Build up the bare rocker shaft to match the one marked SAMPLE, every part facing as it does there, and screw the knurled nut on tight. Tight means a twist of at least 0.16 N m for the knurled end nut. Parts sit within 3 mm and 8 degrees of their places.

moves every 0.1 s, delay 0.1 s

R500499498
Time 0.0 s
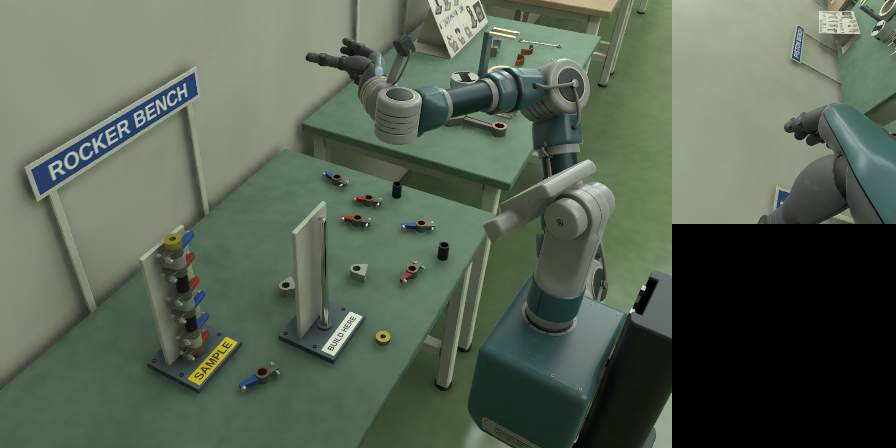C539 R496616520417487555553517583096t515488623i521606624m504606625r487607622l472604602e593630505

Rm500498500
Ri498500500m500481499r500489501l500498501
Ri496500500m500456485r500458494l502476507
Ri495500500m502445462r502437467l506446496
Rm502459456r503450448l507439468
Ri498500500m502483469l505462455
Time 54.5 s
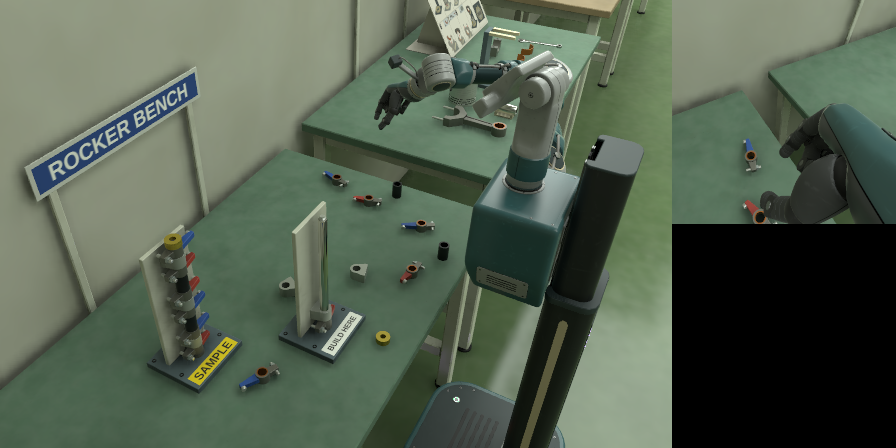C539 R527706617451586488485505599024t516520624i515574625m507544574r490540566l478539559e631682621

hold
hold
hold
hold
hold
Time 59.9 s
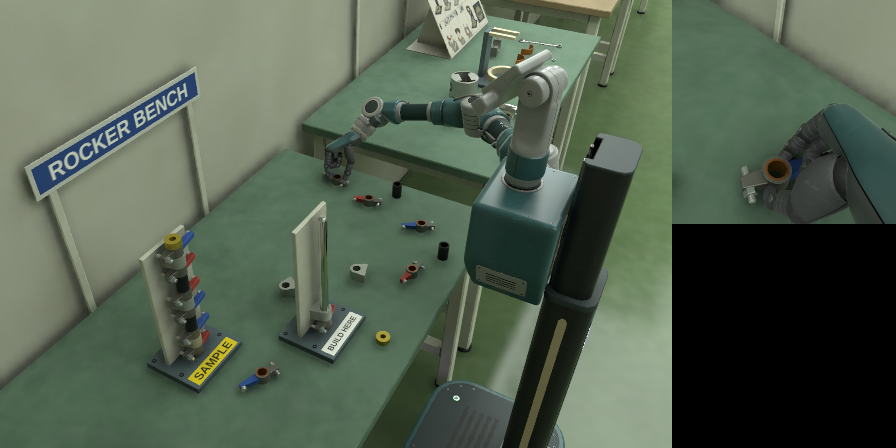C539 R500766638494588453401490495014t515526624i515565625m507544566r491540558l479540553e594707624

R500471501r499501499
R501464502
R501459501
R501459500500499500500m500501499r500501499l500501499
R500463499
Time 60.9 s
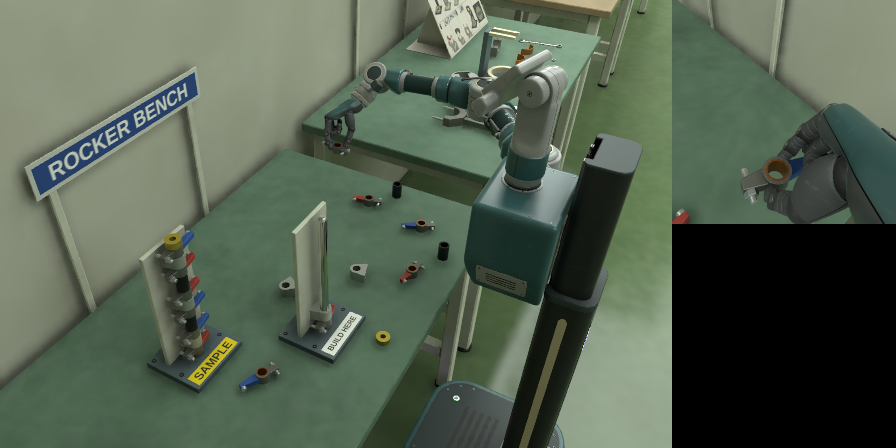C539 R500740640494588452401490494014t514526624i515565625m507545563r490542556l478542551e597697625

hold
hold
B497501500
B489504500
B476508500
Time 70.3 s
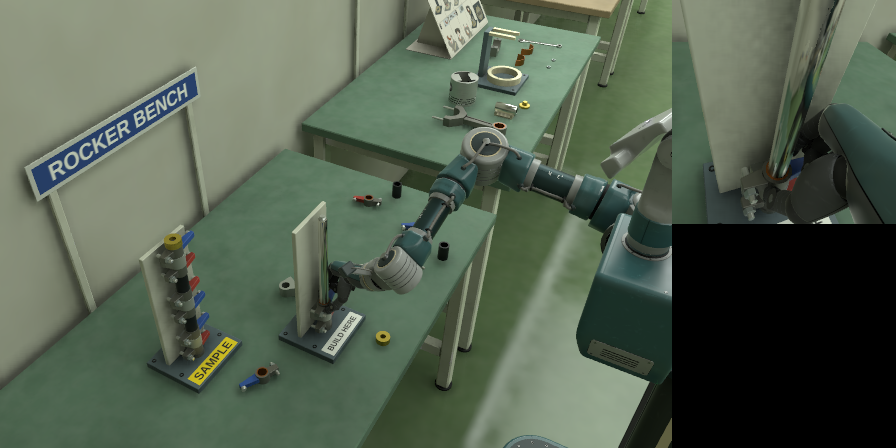C539 R492748495453588491462490592017t514524625i515566626m507545563r490543556l478542551e576682534

Rt500499499i500502499
Rt500498500i500504500
Rt500497500i500505500
R500500500500499500500i500506500
Rt500499500i500506500
Ri500507500
R501495501
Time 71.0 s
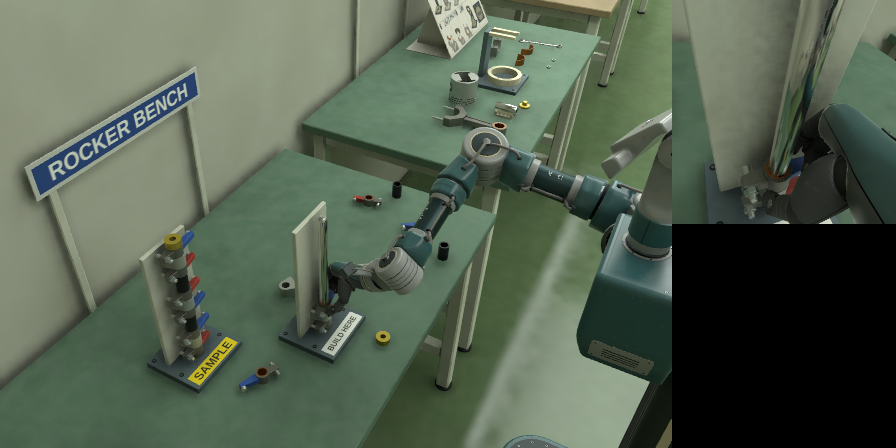C539 R492748494453588491461489592020t514521624i515568625m507545563r490543556l478542551e576682534

R503486501i500508501
R509478504
R519476507i501506501
R527479505t500498500i500506500m500499505r500499502l500499504e514482515
R529483499i500501500m500498507r500498506l500499503e511484510
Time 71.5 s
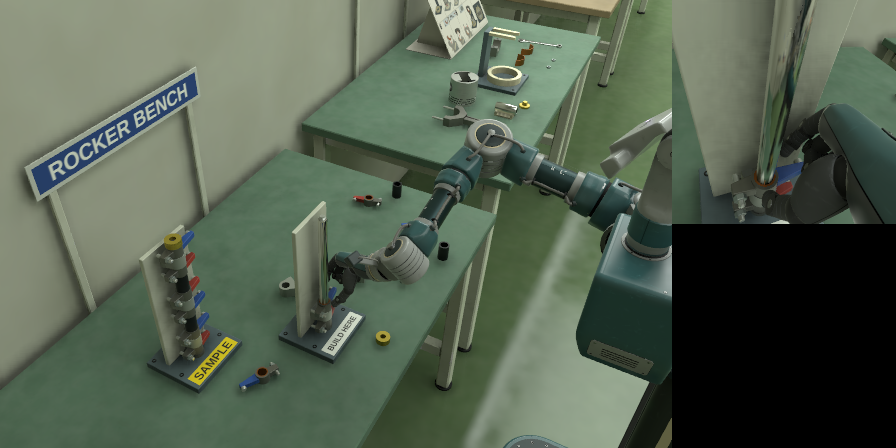C539 R498740496453588490462490592024t514521624i516576626m507545563r490543556l478541551e581676540

R527489499i499498500m499498507r500499504l501498506e510488509
R524494506500501500500t501499500m499500506l500500503e511498514
R521498520500503500500m500500504r500500502l500500503e516511525
R518501533500505500500m500500503l500500502
R517504543499508500500m500500502r500500502
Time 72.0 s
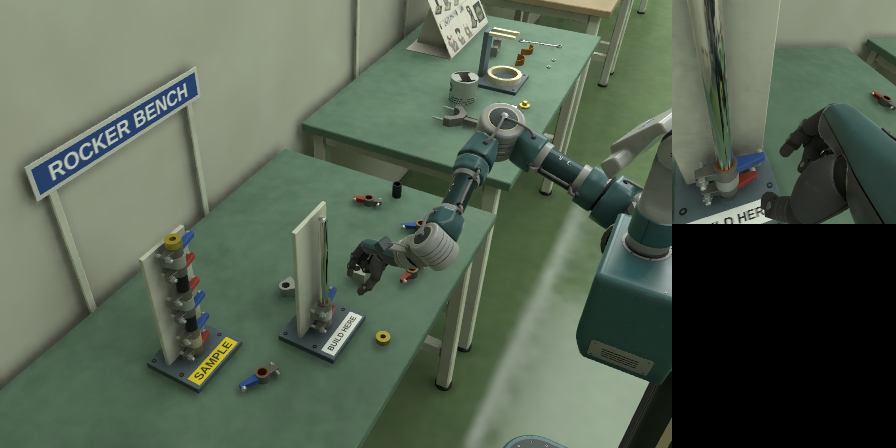C539 R510736502453588491464490593025t515519624i515575626m506543573r490541562l478540557e588676549

R517504548498511501500r500500502l500500501
R517505551498513501500l500500501e528505526
R517505552499514501500r500500502e528502523
R517505551499514502500e528503521
R517505551498514502500r500499501e529507521
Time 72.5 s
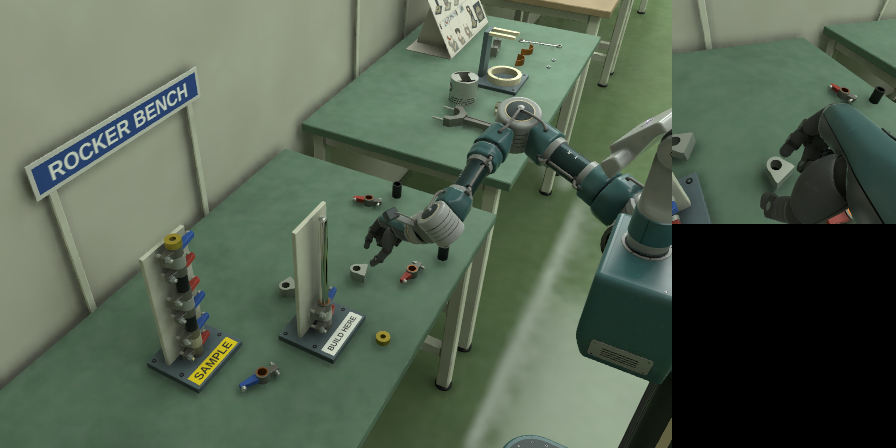C539 R519738529450587499485492599025t515519624i515575626m506543574r490541565l478540559e603678563

R517505552498514502500r500499501l501499501e529507519
R516504552499514502500e529506517
R516505552499514502500e527507514
R516505552499514501500e527506513
R517505552499514502500e525507511
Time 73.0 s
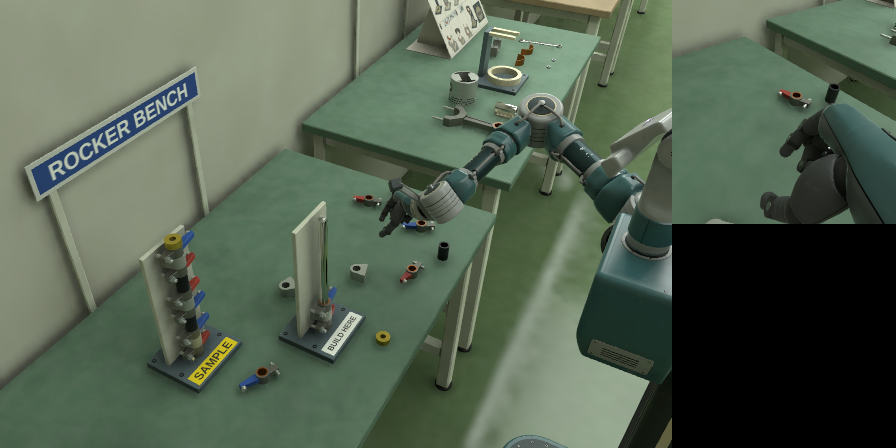C539 R528741557448585509510495599025t515519624i515575626m506543574r490540566l479539560e618682571

R517504551499514502500e525506510
R517504552499514502500e522507508
R516504552500514502500e521506507
R516505552500514503500e516507505
R516505551500514503500e514506504
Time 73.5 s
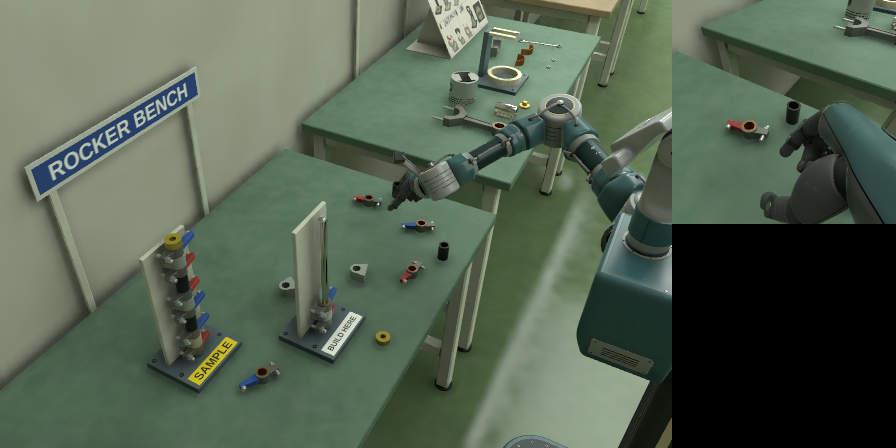C539 R537744586449583521535498594025t515519624i515575626m506543574r490540566l479539560e630685575

R516505550500512502500e515506504
R515505549500508501500e513505503
R512508545500505501500
R508510537
R504513526
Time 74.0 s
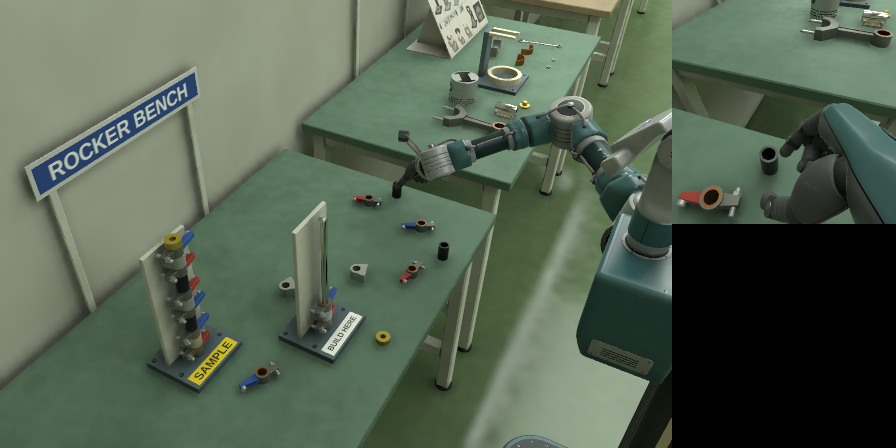C539 R545748612450582528549500587025t515519624i515575626m506543574r490540566l479539560e636688577

R499514514
R497512505
R498505501
hold
hold
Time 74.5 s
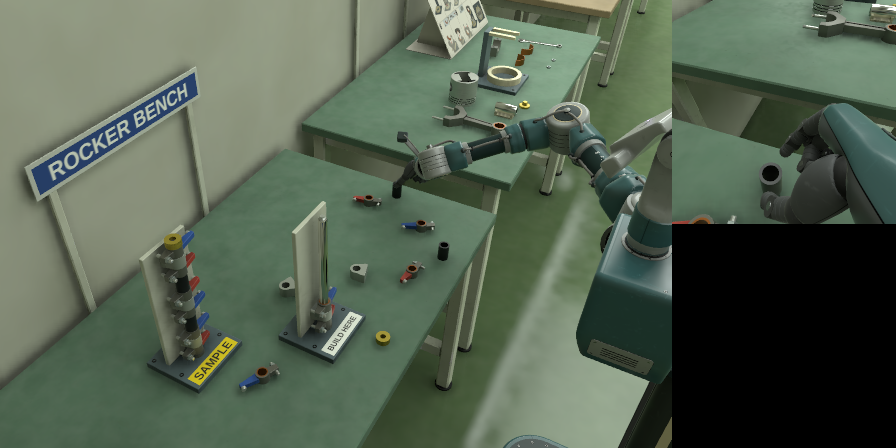C539 R545754618450582529549499587025t515519624i515575626m506543574r490540566l479539560e635690577

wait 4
R501498498
hold
hold
hold
R499506502500501500500
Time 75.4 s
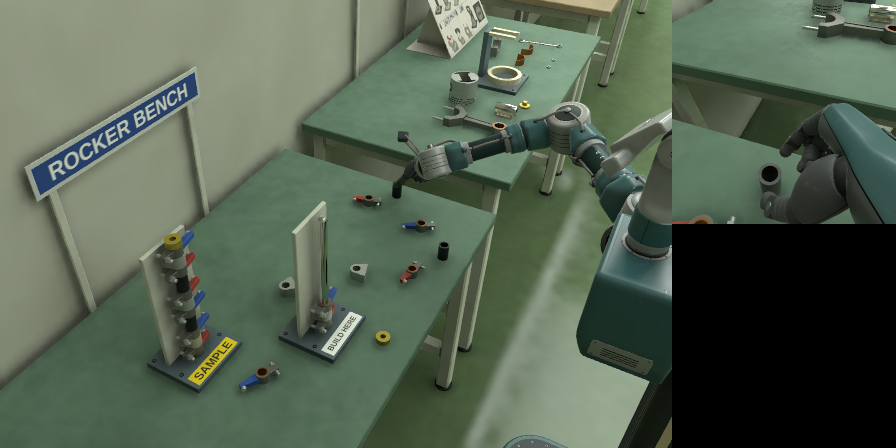C539 R545753618450582529549499587025t515519624i515575626m506543574r490540566l479539560e635690577

R498512505
R497516506
R498517504e493507499
R498514502e492504498
R499510500
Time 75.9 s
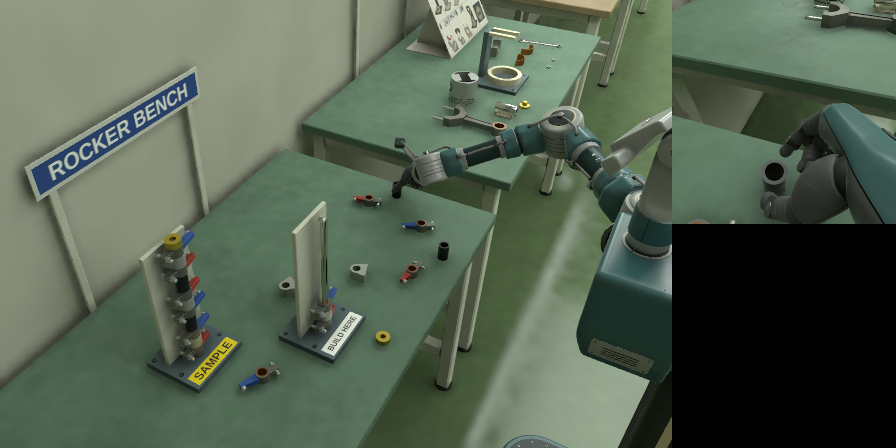C539 R544761621451582529550500587025t515519624i515575626m506543574r490540566l479539560e632693576

R499505499
R500501499
hold
Rt500503500i500496500
Rt500508500i500490500
Rt500512500i501486500
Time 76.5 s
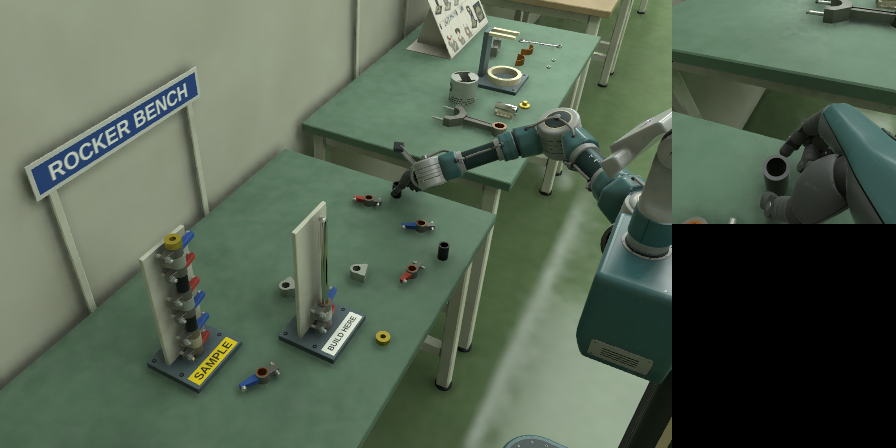C539 R544763621451582529550499587022t515521624i515573626m506543574r490540566l479539560e631694576

Rt500511500i500493499
Rt500499500i500497499
Rt501504498i501492497m500500499r500500499l500500499
Rt501510497i502485496m500500497r500500497l500500497
Rt501516495i502484495l501500497
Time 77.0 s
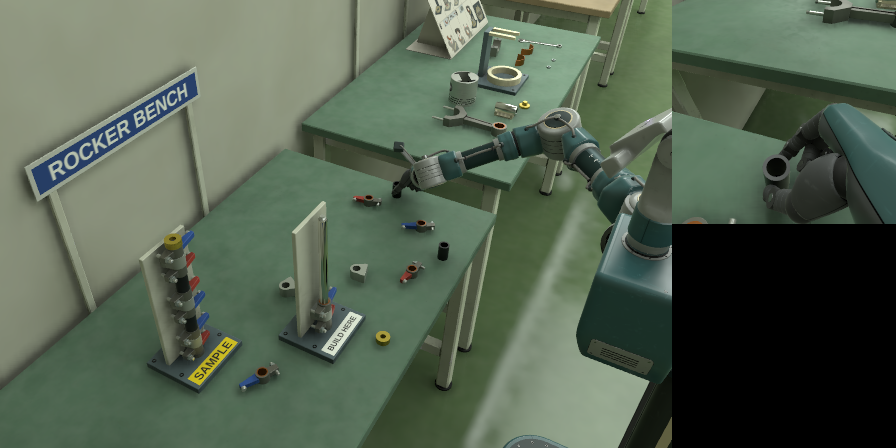C539 R544763621451582529550499587013t515526624i515564625m506543574r490540565l479539559e631694576

Ri502486496m500500497r500500497
Rt501517496i502486496m500500497r500500497l501501497
Rm500500497
Ri503484495m500500497r500500497l500500498
Rm500500497r500500497l500500498
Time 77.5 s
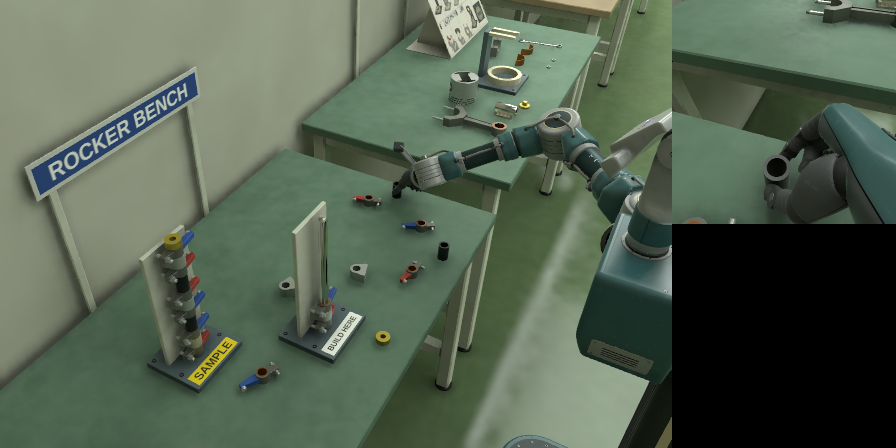C539 R544763621451582529550499587011t515527624i515564626m506544569r491540561l479540555e631694576

R501497499
R501490498m500500497r499501498l500501498
R502480496
R500471489
R497465481t502515496m500501498r500501499l500501499
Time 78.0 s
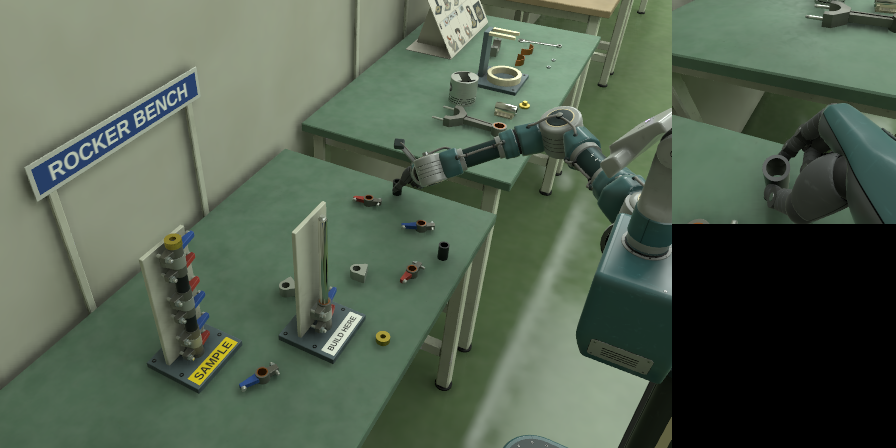C539 R544757620451582529550499587011t515527624i516564626m507544565r490541558l479540552e633691577

R492462471e495483498
R488462465
R485464460r500501499l500501499
R485467457
R484469456e478485492
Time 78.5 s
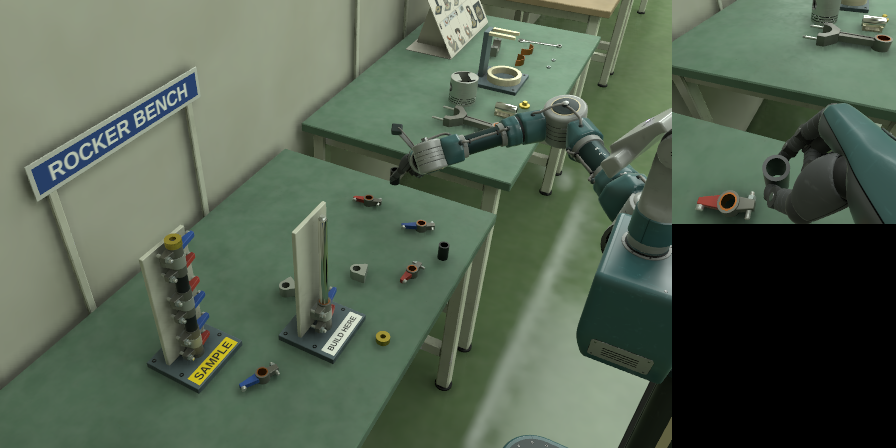C539 R538739603450582529550500587012t515527624i516564626m507545563r490542556l478542551e629683575

R483470455e478484491
R483471455e475485489
R483472455e474486487
R482471455e473485485
R483471454e472486483
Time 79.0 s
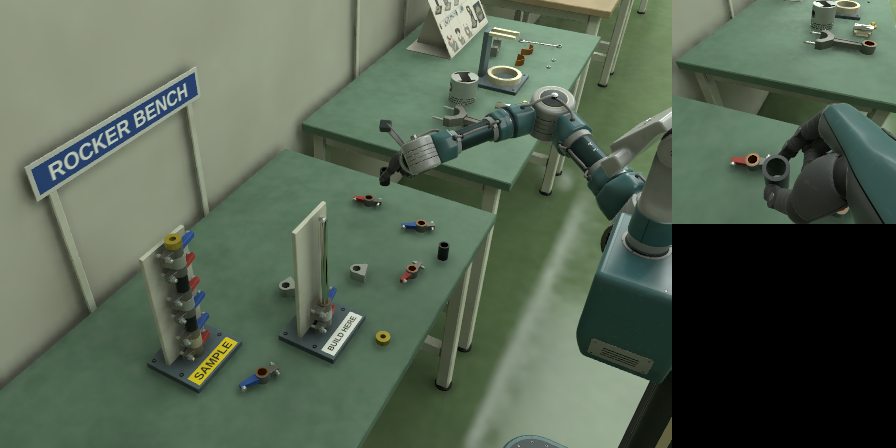C539 R529724581450582529550500586012t515527624i516564626m507545563r490542556l478542551e615675569

R483471455e472485481
R483472455500499500500e473486480
R483471455500495500500e477485481
R483471456500491500500t503516496i502484495r500501500e482485482
R484471457500488500500e485485483
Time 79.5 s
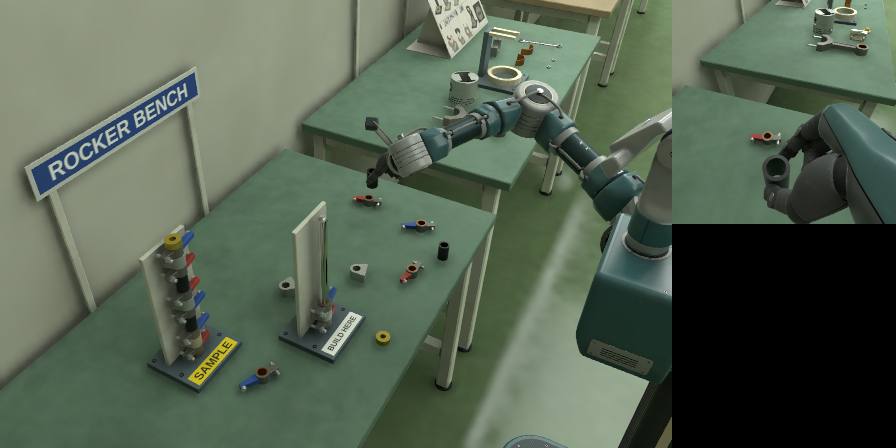C539 R519709557449582527546500589012t515527624i516564626m507545563r490542556l478542551e603667559

R484471456500487500500e487486483
R483471456500486500500e487486482
R483471456500486500500e487486481
R483471456500486500500e488487481
R483471456500486500500e488487480
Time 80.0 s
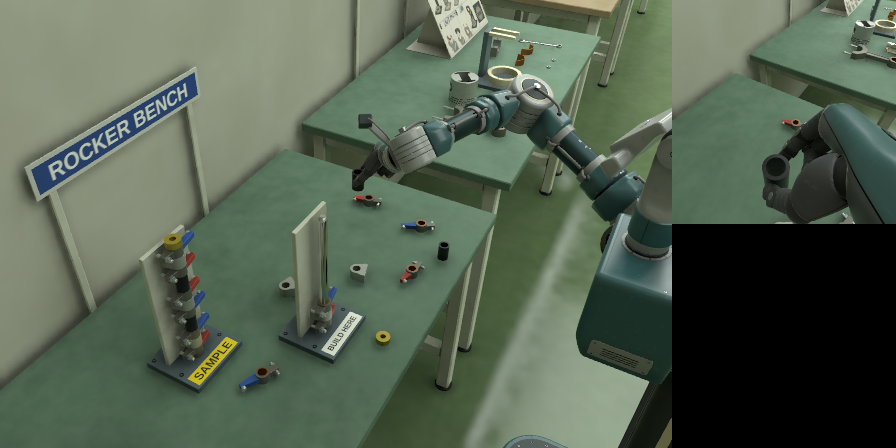C539 R510693534444582514524500597012t516527624i516564626m507545563r490543556l478542551e596659549

R483472456500486500500e488488479
R483471456500486501500e489488478
R483472456500486501500e488489477
R483472456500487500500e488490475
R484477458500490500500e486492472
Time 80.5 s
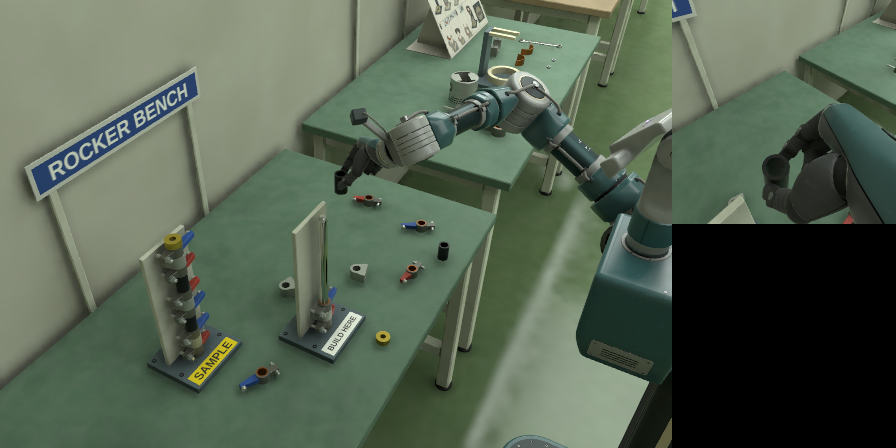C539 R500679511443582499499500600012t516527624i516564626m507545563r490543556l478542551e589652536

R486483461500494501500e486494471
R488492468e487497474
R491502475e489501480
R495510486500500500500
R498514494
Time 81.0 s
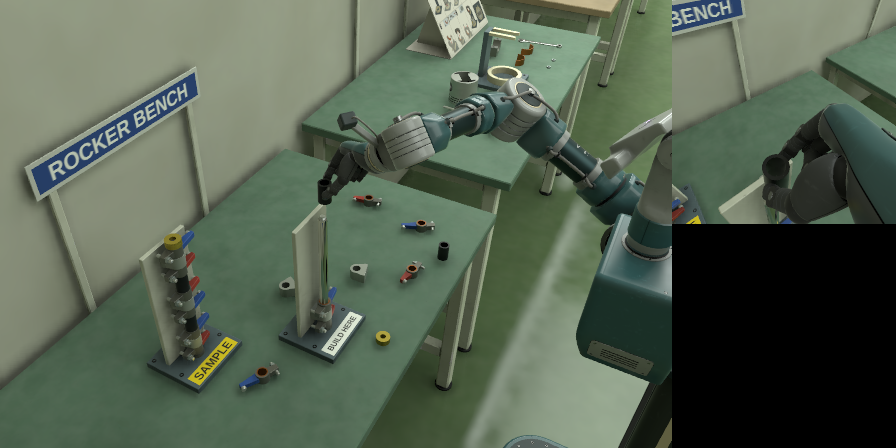C539 R493674495443582495492500600012t516527624i516564626m507545563r490543556l478542551e583651525

R500510498
hold
R502499499
hold
Rt501515495
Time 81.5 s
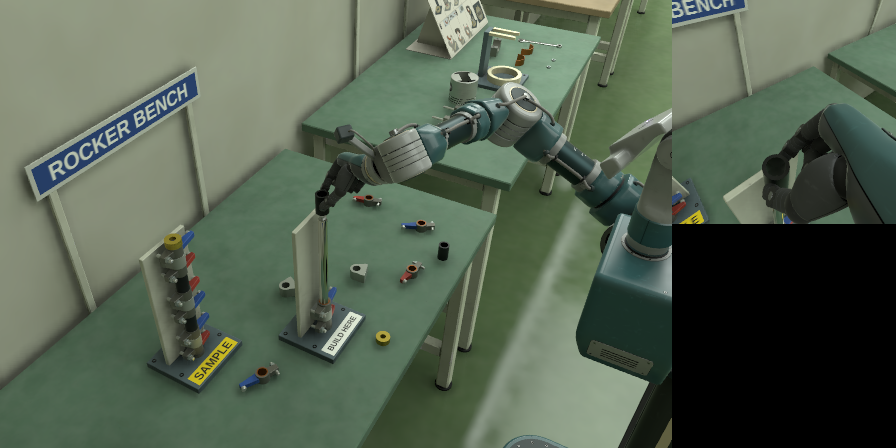C539 R493678494443582495492500600012t516527624i516564626m507545563r490543556l478542551e583652525

R501501500
R501504501500500501500
R501508500
R501511500
R501512499
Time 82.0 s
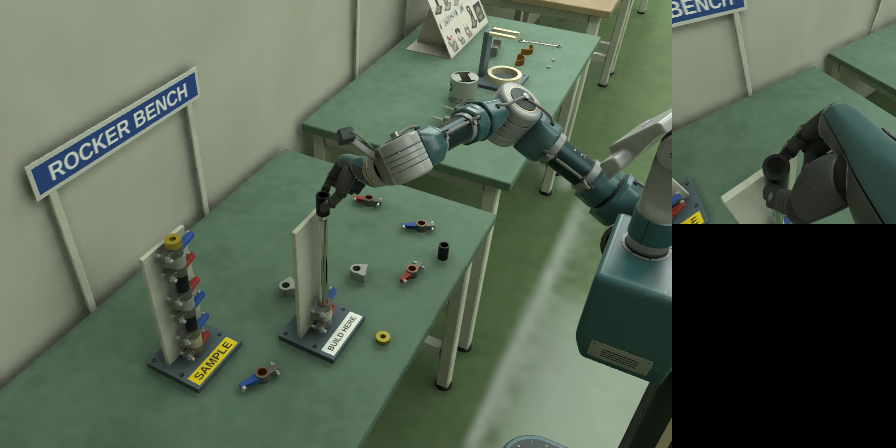C539 R493680495442581495492500600012t516527624i516564626m507545563r490543556l478542551e583654527

R501513499
R500516499
R500522499
R501531499e496512505
R501539499e495515506
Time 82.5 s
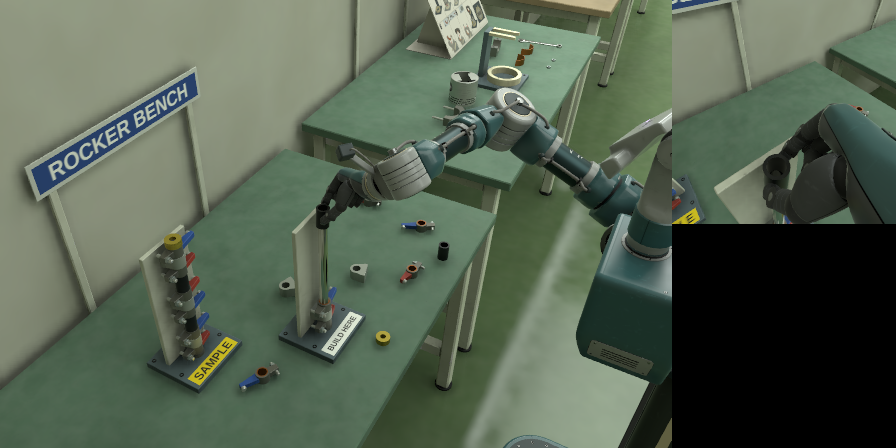C539 R492690495442581495492500600012t516527624i516564626m507545563r490543556l478542551e581658529

R501546499e493520506
R501549499e492523505
R502551499e492525504
R502551499e492526503
R501549499e492525501
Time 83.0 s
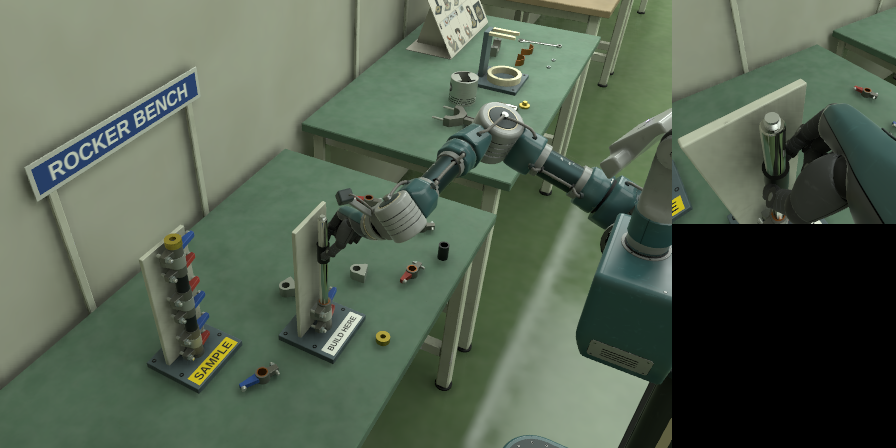C539 R492715494442581495491500600012t516527624i516564626m507545563r490543556l478542551e577670531

R501546499t500516496e493523500
R501539499
R501531500e496525503
R501522499e497524503
R501515499e498519502
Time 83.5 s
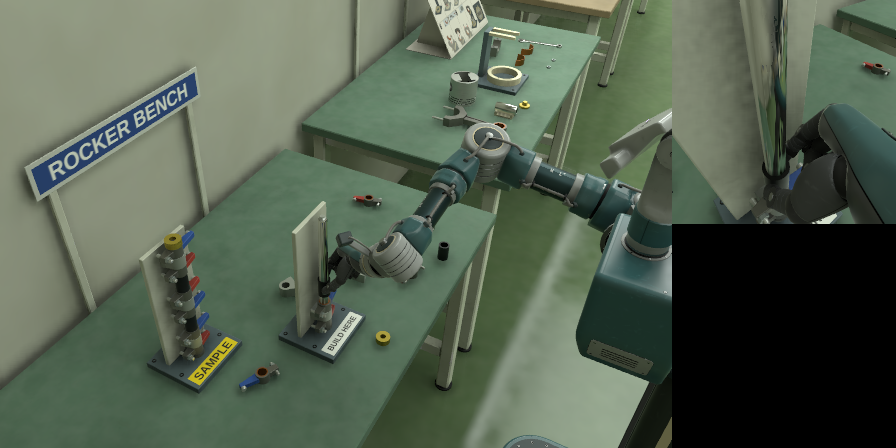C539 R492736494442581495491500600012t516527624i516564626m507545563r490543556l478542551e575682532

R502507499e499510501
hold
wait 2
Rt500508498i501492498
Rt499500500i500499500
Rt500499500i500501500
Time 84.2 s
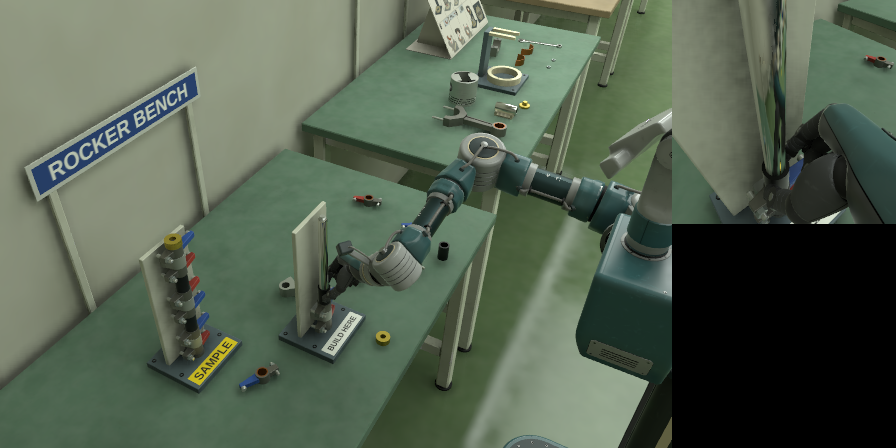C539 R493739494442581495491500600013t516527624i516565626m507545563r490543556l478542551e574684532

Rt500498500i500501500
Rt500498500i500502500
R500500500t500497500i500502500
Rt500495500i500507499m500499504r500498503l500498503
Rt500497500i500506499m500499507r500497504
Rm500498507r500498506l501498506
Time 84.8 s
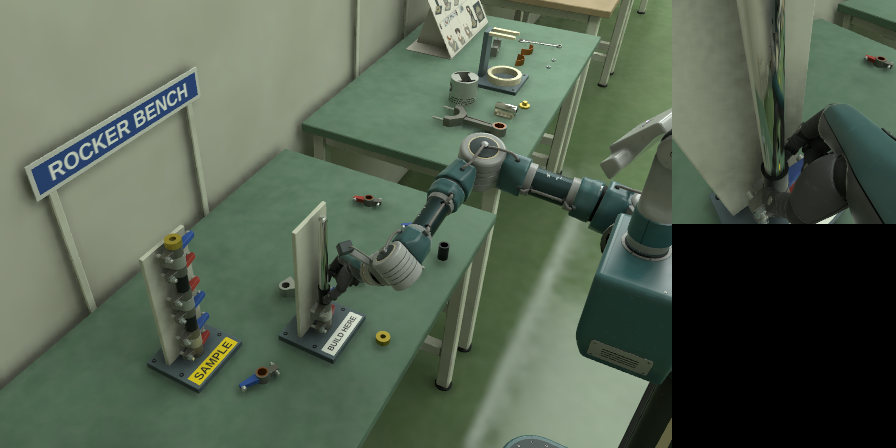C539 R493739495442581495491500600020t515522624i516570625m507544565r490542558l478541552e575684532

Rm500500506
R502494499i499500500m500500504
R504486499m500501503r500500502l500500502
R511479499r500500502l500500502
R522477499r500500502
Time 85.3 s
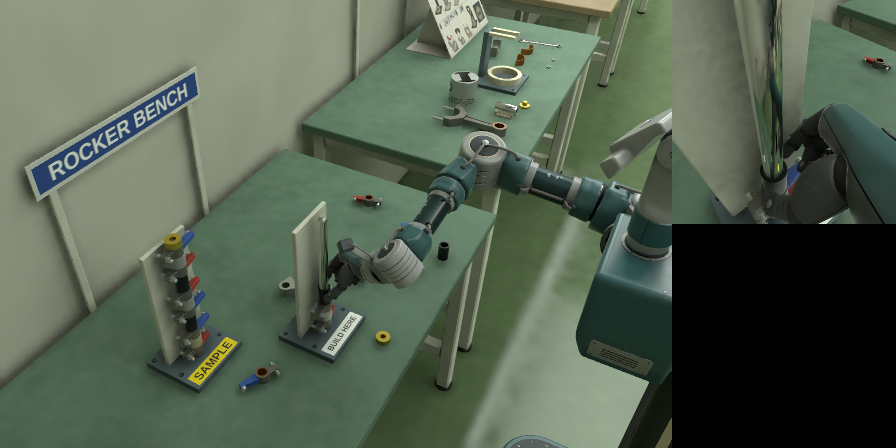C539 R494735495442581495491500600022t515521624i515573625m507543573r490540563l479539558e576682534

R530479498t500499500i500501500r500500502l500500501
R532483495l500500501e508487509
R529487498501499499500
R526490507501496499500
R523492521501490498500
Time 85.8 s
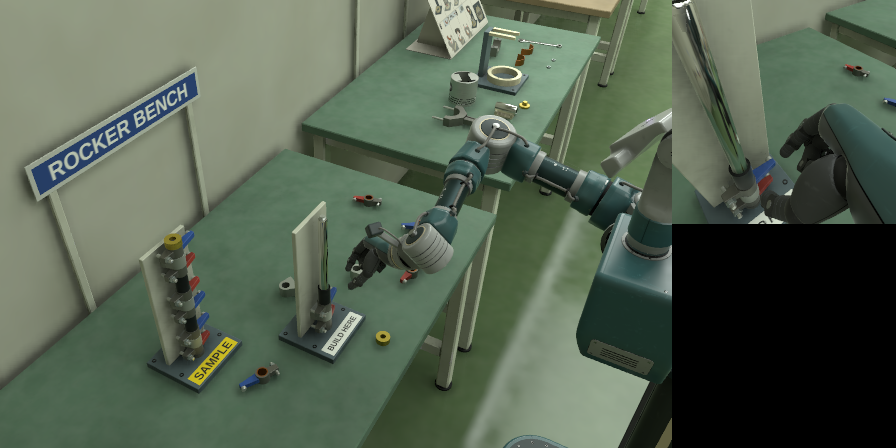C539 R508726494442582495490499599023t515520624i515574625m507544574r490540566l478539559e581676541

R521492533501482497500e542493547
R519492539502476496500e554493552
R518492540503473496500e561499551
R517493538503471497500e563503543
R515493537503471497500
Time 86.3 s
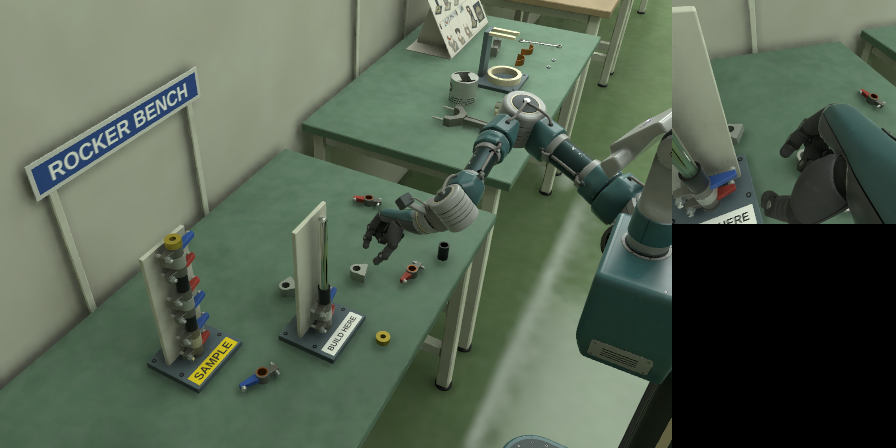C539 R519723512453585477454498589024t515520624i515574625m507544574r490540566l478539560e609674565

R515495537504471497500
R515497537504471498500
R515500537505471499500
R515502537505471499500
R515504537505471499500e536508507
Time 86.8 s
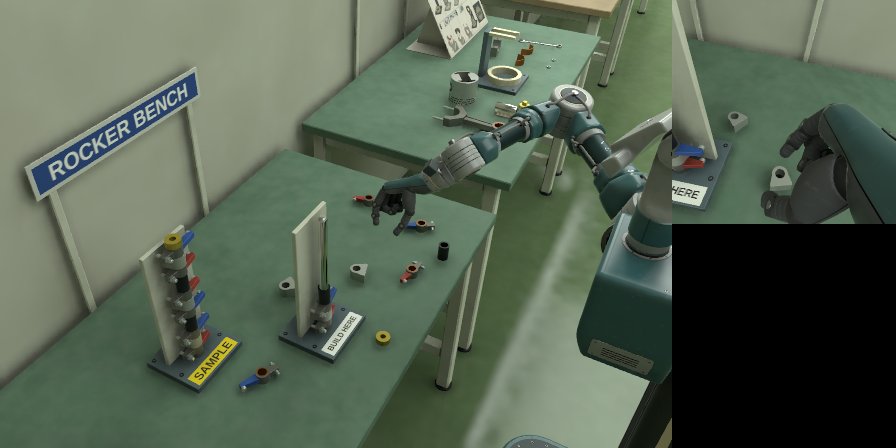C539 R528722531473589464416496553024t515520624i515574625m507544574r490540566l478539560e637680576

R514505535505471500500
R513507534505472502500
R514511534505471502500
R515513534506471502500
R514515533505470502500
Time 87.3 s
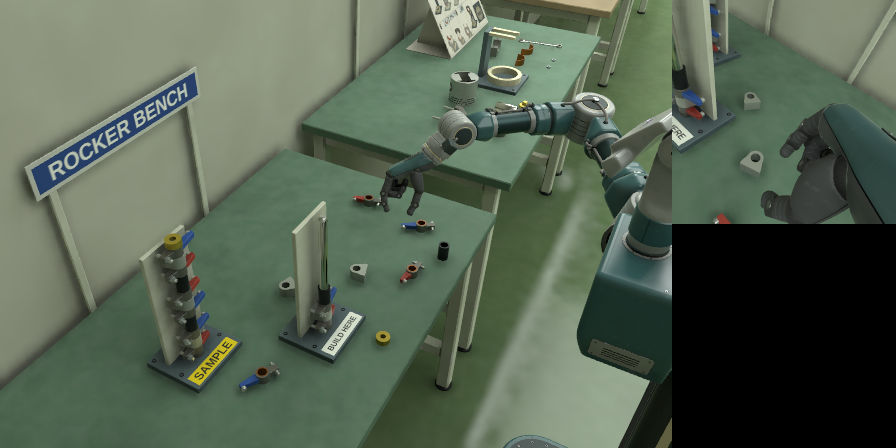C539 R536727551492592463400493504024t515520624i515574625m507544574r490540566l478539560e646687578

R514516532505470502500
R514518531505470503500
R514519531505471504500e484512500
R514520531504471504500e478509498
R515522532504473504500
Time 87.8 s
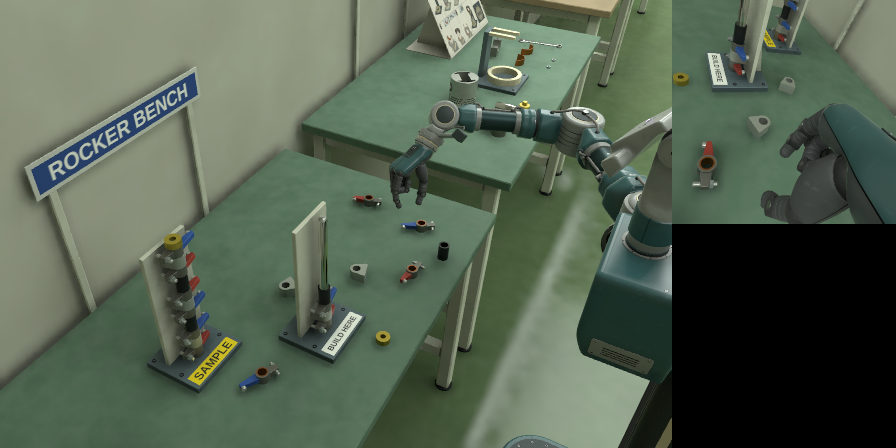C539 R545736568506595470412491453024t515520624i515574625m507544574r490540566l478539560e639695578

R516525534503476504500
R516526533502482503500
R514525527502491501500
R511524517502497500500
R508521508
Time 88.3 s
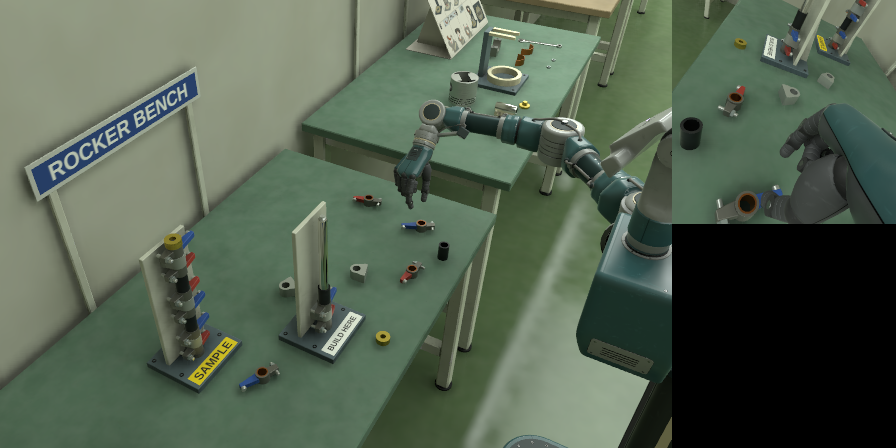C539 R553749585510596476431489428024t515520624i515574625m507544574r490540566l478539560e632701576

R504515502
hold
hold
hold
hold
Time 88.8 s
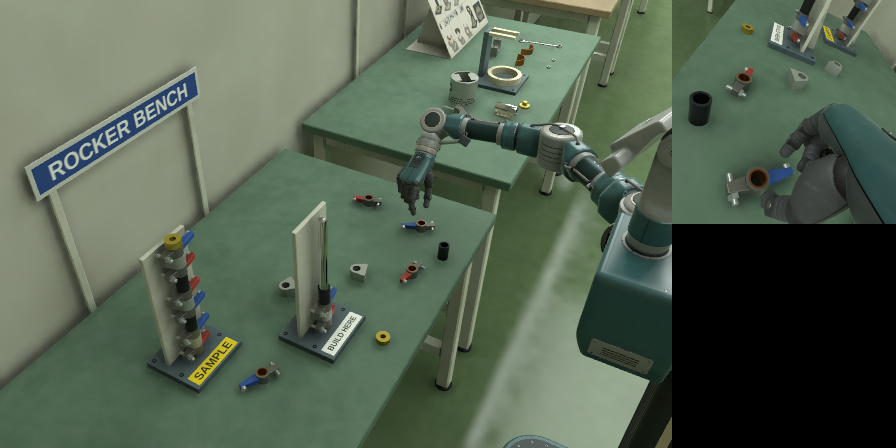C539 R554755586510597476432489428024t515520624i515574625m507544574r490540566l478539560e632703576

R502507496
R503515493e502505500
R503521492e500507500
R502521493500500500500e499507499
R502518495
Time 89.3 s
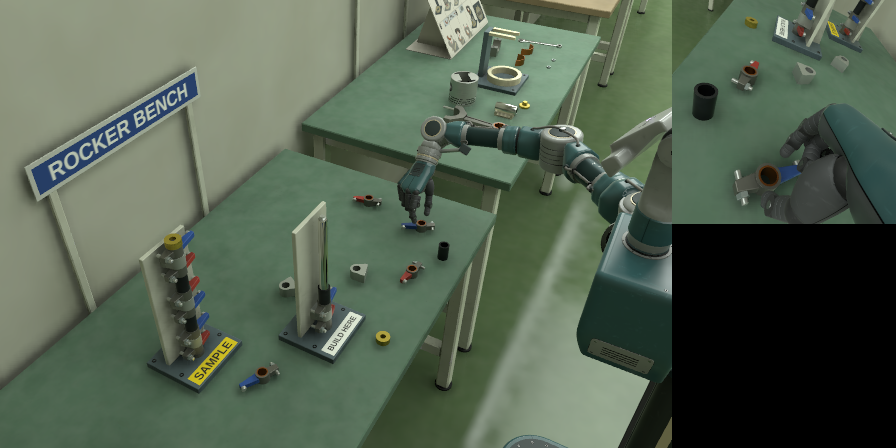C539 R555763584511597476432490428024t515520624i515574625m507544574r490540566l478539560e633705576

R502513497
R501507498500500500500
hold
hold
Rt500503500i500498500
Rt500508500i500492500
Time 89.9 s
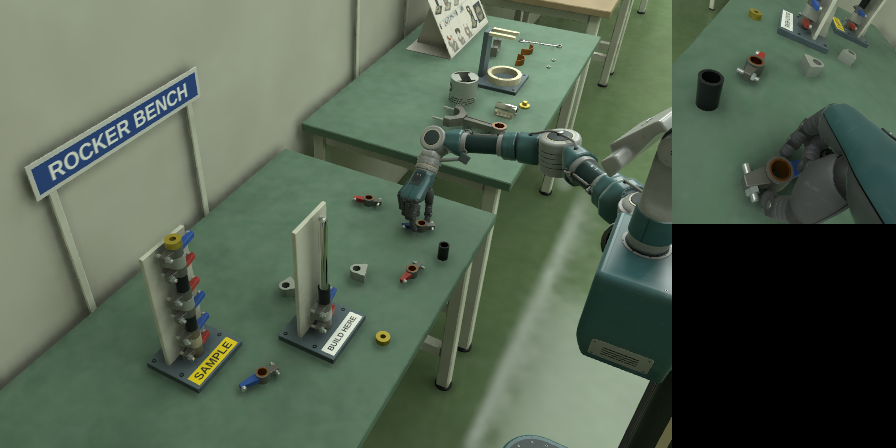C539 R555766583511596476432490428023t515521624i515574625m507544574r490540566l478539560e633706576

Rt500512500i501489500
Rt500507500
Rt500503499i500497499
Rt501509497i501491497m500500497r500500497l501500498
Rt501515495i502486495
Rm500500497r500500497l501500497
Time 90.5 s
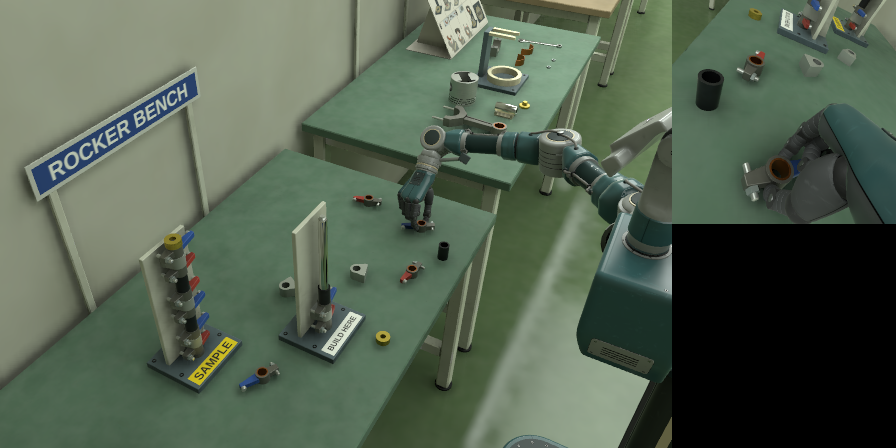C539 R555766584511596476432490428013t515527624i515567625m507544572r490540564l479539558e633706576

Rt501517495i502484495m500500497r500500497
Ri502484496m500500497l500500498
Rm500500497r500500497l500500498
Rm500500497r500500497l500500498
hold
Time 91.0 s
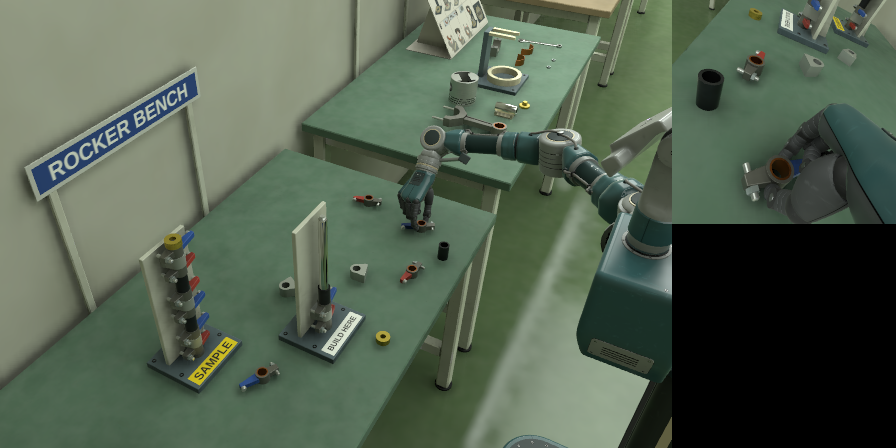C539 R556766583511596476432490428013t515527624i515567625m507544567r490540560l479539555e633706576

R501497499m500500497r500501497l500501498
R500489498
R500479497
R499469491m500501498r499501499l500501498
R499461483500501500500
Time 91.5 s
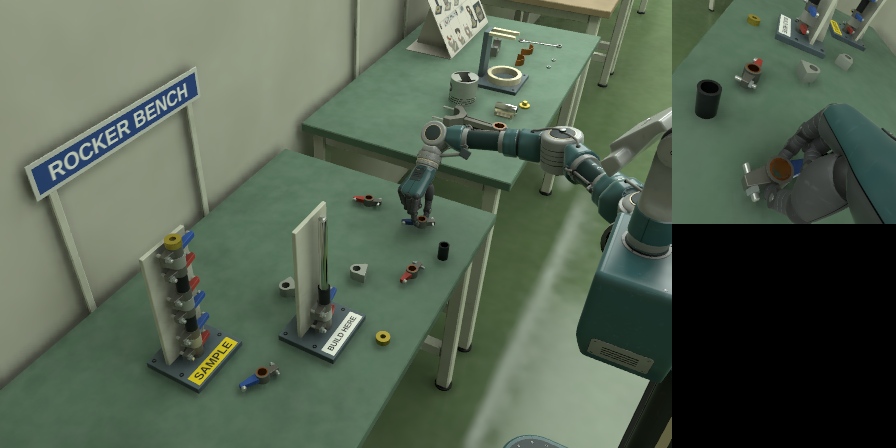C539 R555759582511597476432490428013t515527624i515567625m507544564r490541557l479541552e635704576

R498455471500506500500e519482505
R498452462500513500500r500502499e529480505
R499454456500520499500e537483503
R500457454499526500500
R499460453499529500500
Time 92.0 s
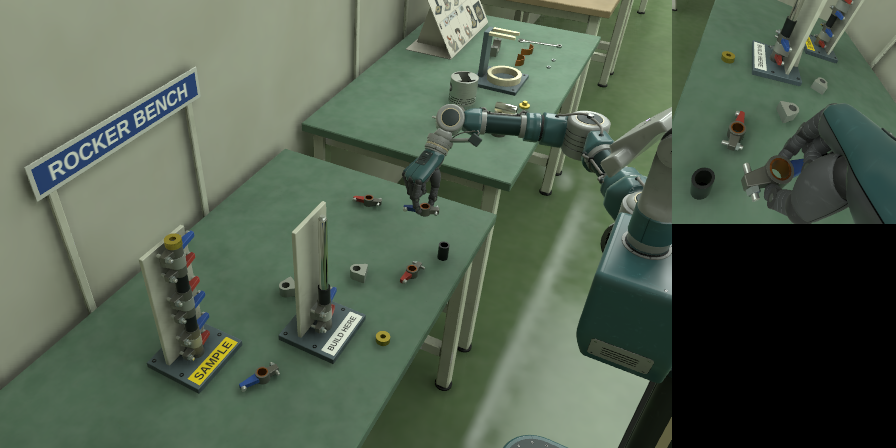C539 R553737564504597475415490449013t515527624i515567625m507545563r490543556l478541551e651695578

R499461452499529500500
R497462452499529500500e517482498
R496463453499528500500e506479498
R492464453499528499500
R488463454499529499500
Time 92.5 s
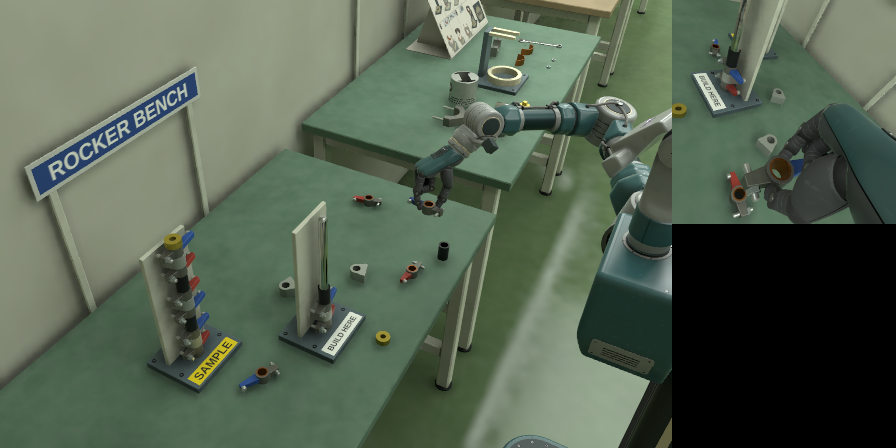C539 R550717540491597476401490498013t515527624i515567625m507545563r490543556l478541551e656685577

R483463455500530500500
R479463457500530500500
R474465458500530500500
R470466461500530500500e437453472
R465467464500530500500e436452462
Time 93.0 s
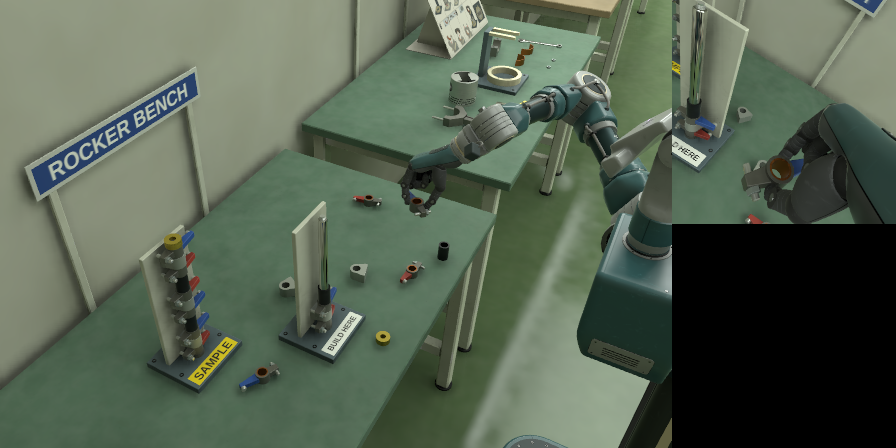C539 R537698518479597484413489549013t515527624i515567625m507545563r490543556l478541551e629664570

R461468467500530500500e438456453
R457470470500529500500e440464446
R454472472500529500500e444471440
R452473473500528500500e447478435
R451475474500525500500e452486432
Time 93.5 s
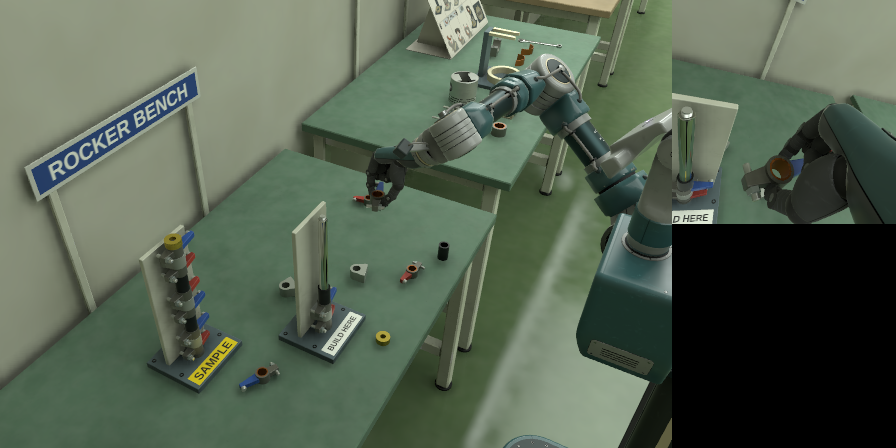C539 R514683504474597496450490586013t515527624i515567625m507545563r490543556l478541551e599646541

R454479476500518500500
R459484479500511501500t503516496
R467493484
R475502488
R485511494
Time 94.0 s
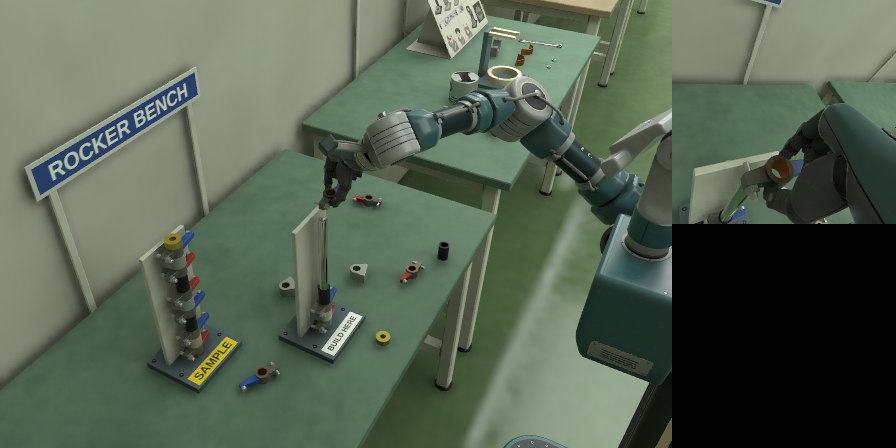C539 R494677494474597501467490594014t516527624i515567625m507545563r490543556l478541551e583647516

R494514498
R499510500
R501503500
hold
R501499499500501500500
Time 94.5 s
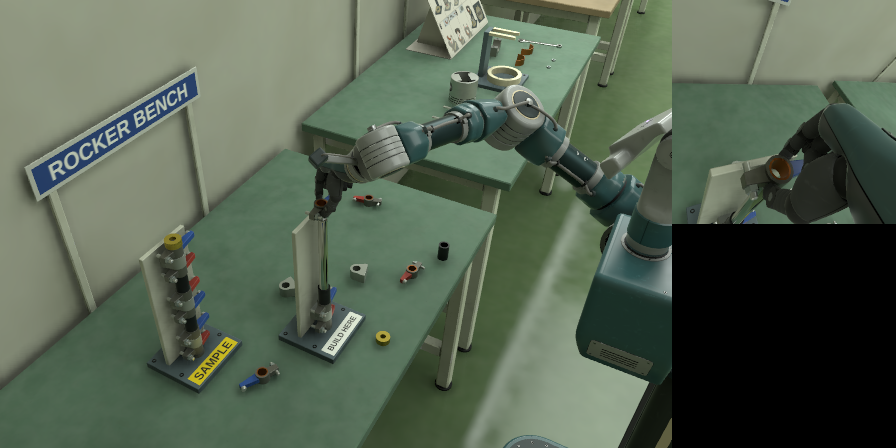C539 R492681494474596501467490594014t516527624i515567625m507545563r490543556l478541551e581649516

R501499499
hold
Rt501517495
hold
hold
R502499500
